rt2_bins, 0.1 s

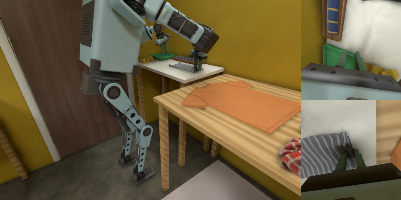R 498 -173 817, 0 1 -100, -1 -100 -1, 25. L 526 231 894, 34 0 -94, -94 2 -34, 25. Base. Camera -351 -909 1127, 46 77 -44, 84 -54 -6

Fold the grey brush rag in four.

0 128 128 127 128 128 128 197 128 128 128 128 128 128 198 128 128 128
